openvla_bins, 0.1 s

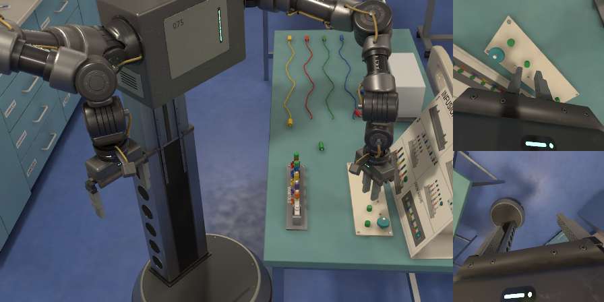R -222 98 1187, 6 79 62, -70 47 -53, 110. L 401 114 1541, 5 78 62, -45 -54 71, 26. Camera 1138, -6 -79 -62

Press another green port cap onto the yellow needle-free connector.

128 128 128 128 128 128 255 128 129 129 128 128 128 60
